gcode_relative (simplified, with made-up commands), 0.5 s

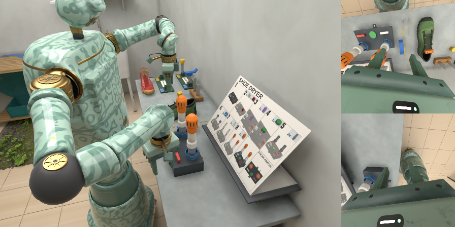R 353 -269 221, 0 0 -100, -82 -57 0, 52. L 349 141 326, -1 0 -100, 3 100 0, 66. Base. Camera 443 -743 772, -9 82 -57, 100 8 -5

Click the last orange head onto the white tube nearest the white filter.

T2 G91 G1 X7.6 Y78.9 Z-49.5
